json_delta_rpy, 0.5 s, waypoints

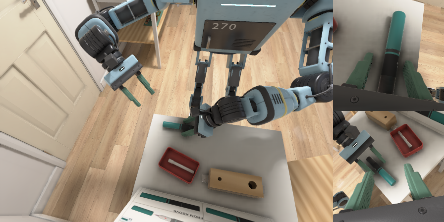R 493 -295 195, 37 67 -64, 82 -57 -12, 50. L 492 -152 18, 0 -64 -77, -100 0 0, 50. Base. Camera 788 -142 614, -51 -15 -85, -18 98 -6

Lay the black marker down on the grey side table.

{"right": {"position": {"x": 0.0, "y": -0.1, "z": -0.1}}, "left": {"position": {"x": -0.5, "y": 15.1, "z": 50.7}}}
